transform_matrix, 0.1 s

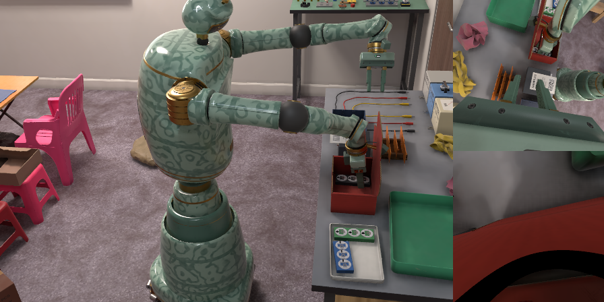R 608 -66 19, 17 7 -98, -1 -100 -8, 49. L 646 135 264, 1 -54 -84, -100 -1 0, 33. Base. Camera 476 -1497 1030, -19 83 -53, 98 18 -6
right matrix: 0.985 -0.009 0.172 0.608 -0.022 -0.997 0.074 -0.066 0.171 -0.076 -0.982 0.019; gripper: 0.049
left matrix: 0.004 -1.000 0.007 0.646 -0.840 -0.007 -0.543 0.135 0.543 -0.004 -0.840 0.264; gripper: 0.033
base: 0.000 0.000 0.000

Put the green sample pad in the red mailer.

right matrix: 0.985 -0.009 0.172 0.607 -0.022 -0.997 0.074 -0.066 0.171 -0.077 -0.982 0.044
